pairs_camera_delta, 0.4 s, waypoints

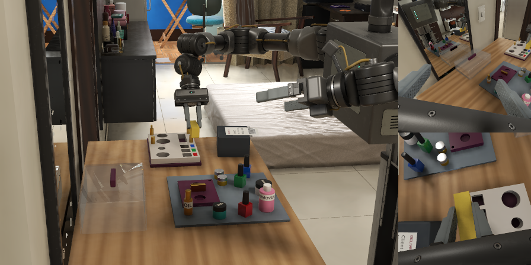R -17 -26 1862, 10 96 -25, -98 6 -16, 25. L 160 -64 1150, -81 12 58, 59 11 80, 110. Base. Camera 1577, 1 -94 -34

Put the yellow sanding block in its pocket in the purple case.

R: position x=-47 y=-27 z=+114 rotation rx=+0.0 ry=+1.8 rz=+0.7 grip=-4 | L: position x=+0 y=+0 z=+0 | base forward=+0 left=+0 turn_left=+0.0
